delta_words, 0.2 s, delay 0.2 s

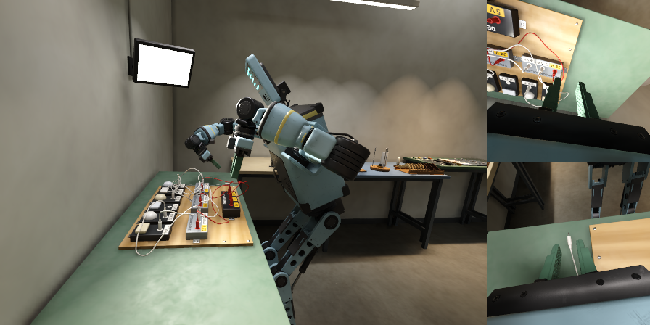R -139 331 1405, 71 68 18, 25 -1 -97, 27. L -20 199 753, -20 98 -3, 15 0 -99, 27. Base. Camera 443, 1 21 98, 100 -5 0

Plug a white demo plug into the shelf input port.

R right 7 down 45 away 8 tipaway 1 ccw 2 tipright 2 L right 0 B500500500
